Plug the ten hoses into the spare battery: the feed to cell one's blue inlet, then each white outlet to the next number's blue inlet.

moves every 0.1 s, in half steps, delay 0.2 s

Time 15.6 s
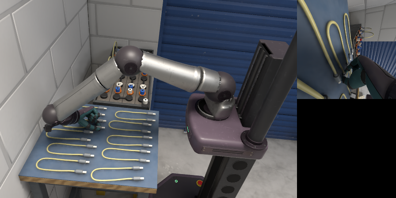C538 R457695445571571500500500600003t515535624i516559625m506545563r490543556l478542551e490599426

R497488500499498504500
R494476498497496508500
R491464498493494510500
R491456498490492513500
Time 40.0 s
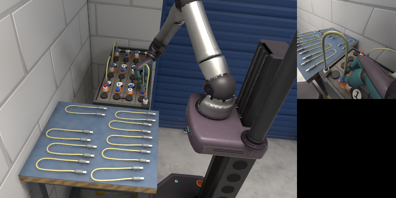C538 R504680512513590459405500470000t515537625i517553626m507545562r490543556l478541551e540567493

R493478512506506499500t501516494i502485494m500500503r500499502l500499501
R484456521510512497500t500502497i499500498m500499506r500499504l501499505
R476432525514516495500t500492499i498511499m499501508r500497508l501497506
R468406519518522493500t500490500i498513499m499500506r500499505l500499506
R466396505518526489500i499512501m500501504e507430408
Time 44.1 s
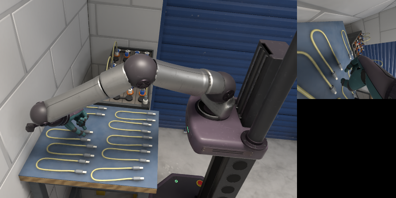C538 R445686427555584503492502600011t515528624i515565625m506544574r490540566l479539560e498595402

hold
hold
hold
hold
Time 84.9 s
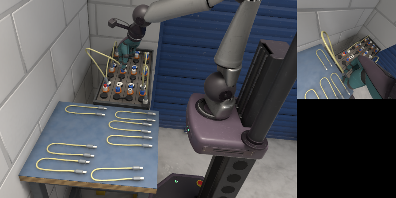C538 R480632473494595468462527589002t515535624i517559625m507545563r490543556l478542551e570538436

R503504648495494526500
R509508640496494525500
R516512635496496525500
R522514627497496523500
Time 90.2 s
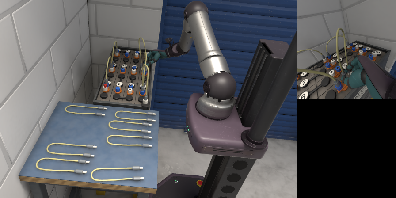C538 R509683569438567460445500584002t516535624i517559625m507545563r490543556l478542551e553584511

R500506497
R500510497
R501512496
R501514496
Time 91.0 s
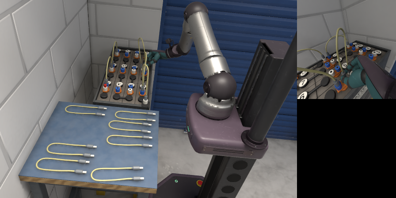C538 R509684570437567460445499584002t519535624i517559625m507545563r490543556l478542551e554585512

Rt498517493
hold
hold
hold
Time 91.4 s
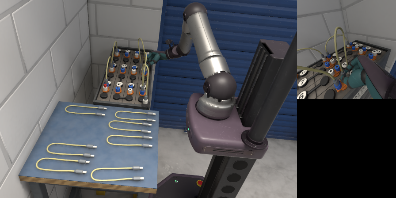C538 R509685570437567460445499584002t520536624i517559625m507545563r490543556l478542551e553586512

Rt496516494
R499510494t497513496i502485495
R500502497t499505499i501494499
R500494497500500500500t500499500i500501500
R498482499t500497500i499503500
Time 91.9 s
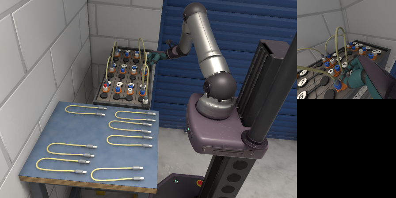C538 R509685570437567460445499584002t520536624i517559625m507545563r490543556l478542551e553586512

R496470499500500500500
R494462501
R494464501
R497474500
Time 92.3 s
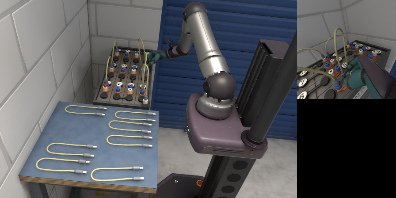C538 R509684570437567460445499584006t519532624i516562626m507545563r490543556l478542551e553585511

R498484499498500499500t499500500m500500502r500499502l500500501
Rt498499500i500501499m500498504r500499504l501498503
Rt497498501i499501500m500499508l501498505
Rt497498501i499501500m500499504r500499506l500499503
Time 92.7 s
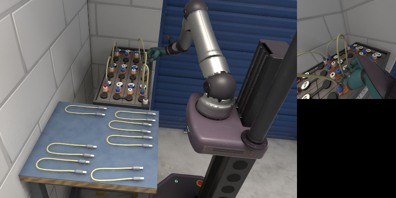C538 R508679570437567460445499584007t519532624i516562626m507545563r490542556l478542551e553582510

Rm499500502l500500502
Rt498505500i500495500m499500505r500499505l501499504
Rt499506500l501499504
R502498497t500506500i501494500
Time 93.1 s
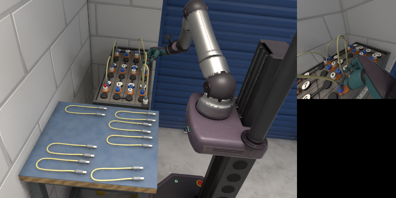C538 R508679570438567459445500584009t516530625i515564626m507544569r490541562l478540556e552582510

Rt500506500i501494500
Rt500506500i501494500
Rt500501500i501494500
R500500497t500500499i501493499
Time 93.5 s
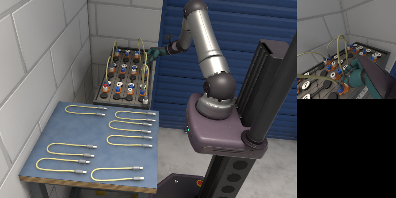C538 R508679570438567459445500584000t515536625i516557626m506544574r490540566l479539559e552582510

R500504497t500507498i500495498
R501512496t500514497i501491497m500500498r500500499l500500499
R502520494t500515496m500500497r500500497l501500497
R503528492t500515496i501492497m500500497
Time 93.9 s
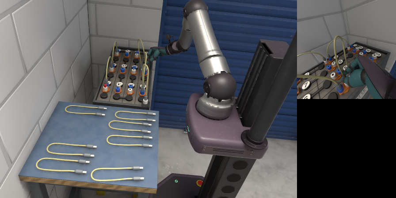C538 R508679570438567459445500584000t515535625i517552626m506544574r490540566l479539560e552582510

R503536492m500500497r500500497l501500497
R503542492t500515496i501491497m500500497r500501498l500501498
R502546491t501517495i502490496r500501498
R502546491t499518495i502488496m500500498r500501498l500501499
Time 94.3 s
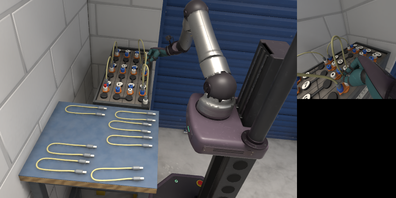C538 R508679570437566459445499584000t515536626i517552626m506544571r490540563l479539557e553583510

R501544488t496517495i501489496
Rt495518495i501488496
R498530489t495519494i502487495m500500499l500500499
R497518490t495515496i502491497
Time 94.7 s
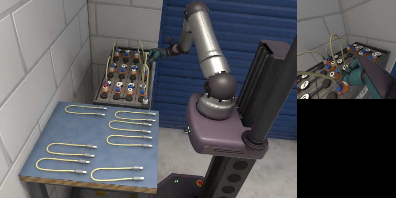C538 R508681570436565460446498584000t521537626i517552626m506544568r490541561l479540555e553585511

R496508492
R495500494m500500501r500500501l501500501
R494498495
hold
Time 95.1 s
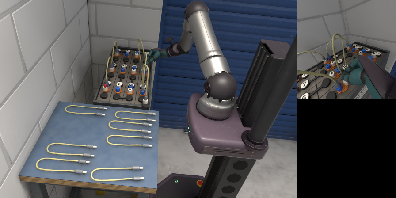C538 R509681570436566460446499584000t521538626i518554626m506544567r490541560l478540554e554584511

hold
hold
R498500496m500500501l500500501
R500498497t496509497i500493498m500500502r500500501
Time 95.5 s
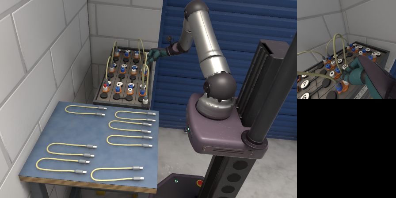C538 R509681570437567459446500584000t519538626i517554626m506544568r490541561l479540555e553583510

R497496498t496499498i499502499m500500504r500500502l500500502
R494496495t496492498i498508499m500500505r500498503
R491496496t497491498i499511499r500499503l500500502
R492496494t498492499i499511498r500500502l500500502
R495496496t499496500i499506499r500500502
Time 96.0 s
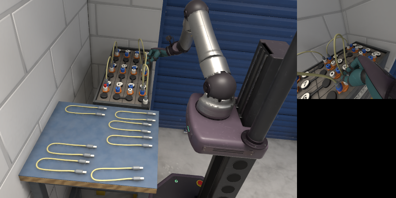C538 R509680570438567459446500584000t517537625i516554626m506544571r490541563l478540557e553583510

Rt500499500i500501500r500500501
Rt500501500l500499501
hold
Rl501499501
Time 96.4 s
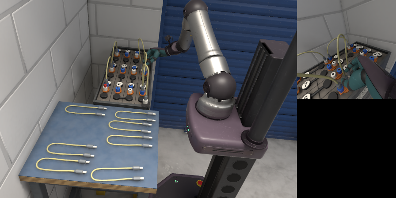C538 R507680569438567459445500584011t515529624i515565625m506544574r490540566l478540559e553582510

hold
Rt500504500i500496500
R501496498
R503494500t500504500i500496500
Rt500503500i500496500
Rt500503500i500496500
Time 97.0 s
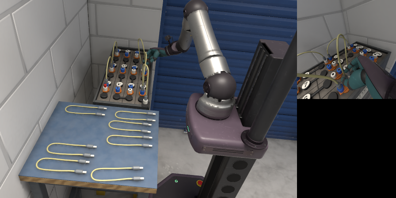C538 R507680569438567459445500584007t515532624i516562625m506544574r490540566l479539560e553582510

Rt500503500i500496500
Rt500504500i501495500
R502504497t500504500i501495500
R502510497t500499500i501495500
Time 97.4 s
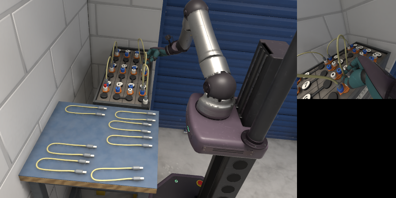C538 R508679569438567459445500584000t515535624i516558625m506544574r490540566l479539560e553582510

R502518494t500504499i500496499
R502526494t500512496i501488495m500500498r500501498l500500498
R503530492t501520493i503481492m500500497r500500497l500500497
R503536492t501524491i504479490m500500497r500500497l501500497
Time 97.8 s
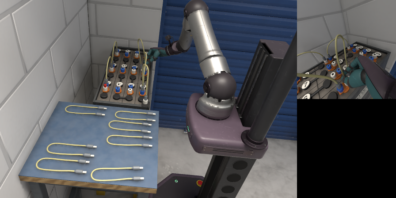C538 R508680569437567459445500584000t516535625i516555626m506544574r490540566l479539560e553583510

R504540491m500500497r500500497l501501497
R503542490500500497500i502479490m500500497r500500497
R503542490m500500497r500500497l500500498e491520508
R503540490t499521492m500500497r500500497l500500498
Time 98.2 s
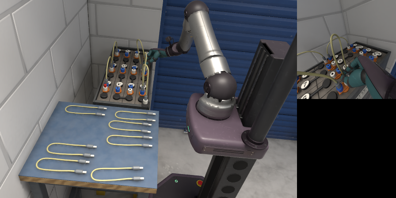C538 R508681570436566460446499584000t519538624i518554626m506544571r490540563l479539556e553584511

R500526493
R499510494m500500497r500501497l500501498
R498500496
R498494499m500500497l500501498
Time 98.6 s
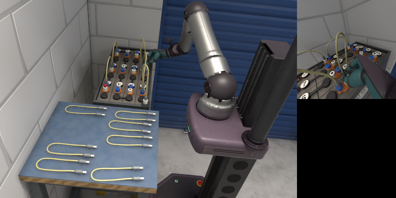C538 R508682569436566460446498584000t518538624i517555626m506544567r490540559l479540554e553585511

R498494499m500501498r499501499
hold
hold
Rm500500499r500501499l500501499
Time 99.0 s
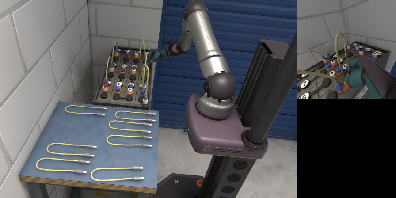C538 R508681569437567460446500584000t517538624i516555626m506544564r490541557l479541552e553584510

hold
Rr500502499
hold
R503496500t500519493i504479491m500500501r500500501l500500501
R506494505498498499500t499509496i502490495m500499504r500498503
R510494510498496496500t499496499i500504498m500499509r500497507l501498504
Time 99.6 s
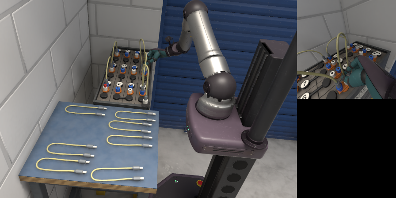C538 R508681569438567460445500584000t517538624i516555626m506545563r490543556l478542551e552583510

R512494514498494493500t499491500i499509499m500499506r500498509l501497507
R512494517498492493500t499491500i499511500l500498504
R510500517497488490500i499508501m500500502
R504502521497486488500t500498500i500503500l500500502
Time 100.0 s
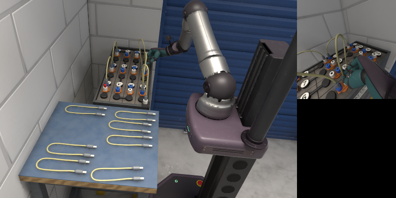C538 R509681570439567458445501583000t516536624i516556624m506544569r490540561l478541553e552584511

R500506523495484486500m500500502l501500502
R492508527496482485500i500499500m500500502
R487514530496480482500m500500502l501500501
R477516530497478480500l500500501
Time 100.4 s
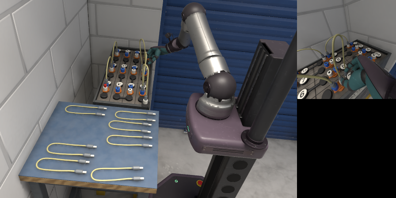C538 R510681574446570453439506579011t515528624i516565625m506544572r490540566l478539558e551587512

R471520528497478480500
R470524520496476485500
R472526511494476488500
R474528501493478490500
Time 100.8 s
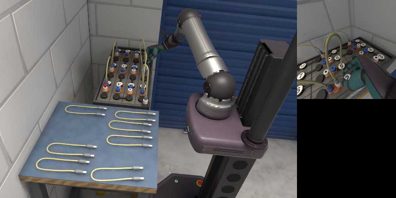C538 R508683578457573447433513573011t515529624i516565625m506544574r490540566l479539559e548595514

R479526492490480493500
R482522487492482494500
R488518486492486497500
R494512488494490498500
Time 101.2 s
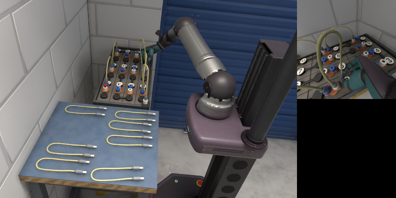C538 R504688579470574439425521562011t515529624i516565625m506544574r490540566l478539559e546605517

hold
hold
hold
hold
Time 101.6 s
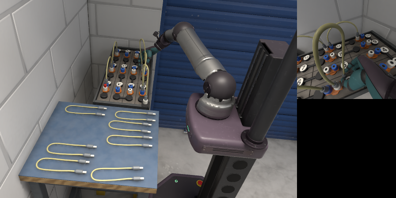C538 R503690577475572435421524557011t515529624i516565625m506544574r490540566l478539559e546610518

R500498497500496500500t500504500i500496500
R500498497500492500500
Rt500504500i500496500
Rt499504500i500495500
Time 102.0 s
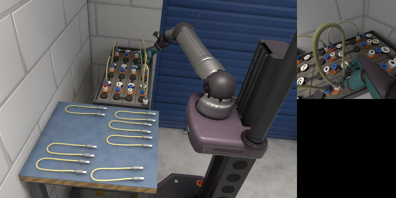C538 R503690577476571434420524556008t515530624i516563625m506544574r490540566l478539559e546610518

R501498498
Rt500502499i500497499
Rt501508497i501492497m500500498r500500498l500500499
Rt502514495i502487495m500500497r500500497l501500497
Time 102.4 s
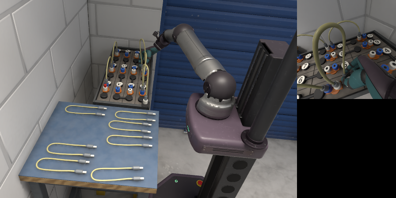C538 R503690577478571434419524553004t515533625i515560626m506544574r490540566l478539559e546612519

Rt502515495i502486495m500500497
Rm500500497r500500497l501501497
Rm500500497r500500497
Rm500500497l500500498
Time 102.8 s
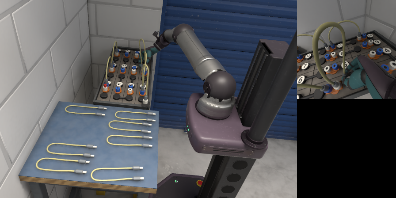C538 R503690577478571434419524553002t515534624i516559625m506544571r490540563l479539557e546612519

R501496498t502516495i503484494m500500497r500500497l500500498
R502486501500502500500t502517494i503483493m500500497l500500498
R502472507502504501500t502518494m500500497r500501497l500501498
R506456519506510502500m500500497l500501498
R509446537510516503500i503483493m500500497r500501498
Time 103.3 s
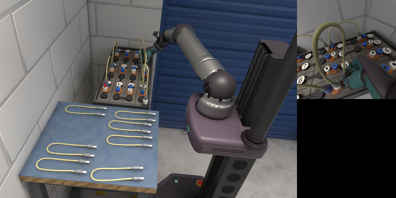C538 R503690577478571434419524553002t515534624i516558625m506544567r490540559l479540554e546612519

R517442563516526502500m500501498r500501499l500501499
R523446585522534504500l500501499
R528454606526538505500
R531466614530540507500m500500499r499501499e527508508
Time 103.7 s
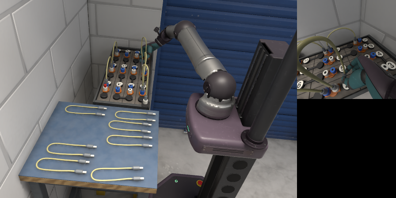C538 R503683582473574438423521560002t515534624i516558625m507545563r490541557l478541552e547608518

R531480609530538507500
R530494593526534505500
R524502571521526506500
R520506550515520504500
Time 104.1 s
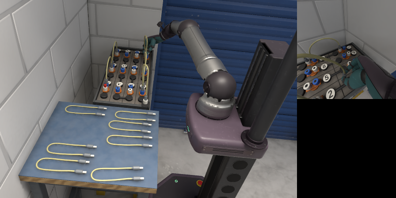C538 R507678600460580456436510576003t515534624i516558625m507545563r490542556l478542551e551607519

R511504531510512503500
R506500515
hold
hold
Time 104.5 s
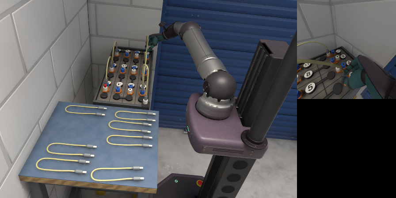C538 R510679610453583469446501584003t515534624i516558625m507545562r490542556l478542551e554610520

hold
hold
R500502497497500498500
R498504496495500496500
R498508496492500494500
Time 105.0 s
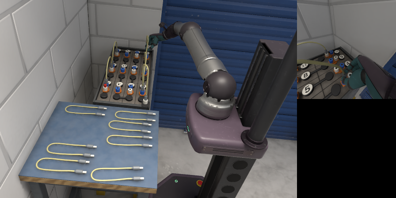C538 R510679611453583470446500584003t515534624i516558625m507545562r490542556l478542551e554610520

R498506496492500497500
R498504496494502498500
hold
R501500496498500499500
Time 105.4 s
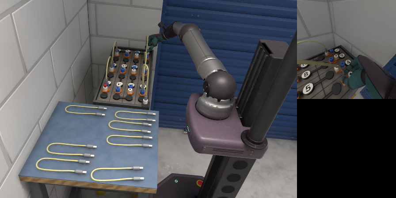C538 R510680610455583468447504584003t515534624i516558625m507545562r490542556l478542551e554612521

hold
hold
hold
R501500498t504518494i503484494r500501500
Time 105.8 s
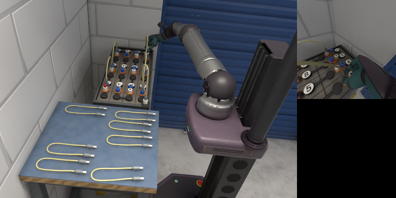C538 R509680610455583467447505585003t515534624i516558625m507545562r490542556l478542551e554613521

R501504498
R501506498
R502508497
R504506498
R504504498
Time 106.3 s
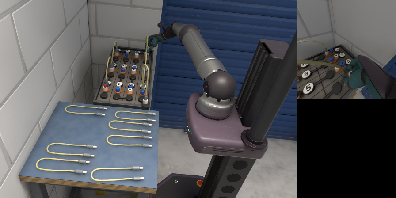C538 R509681610455583466447505584003t516534624i516558625m507545562r490543556l478542551e554613521

hold
hold
hold
R503502500
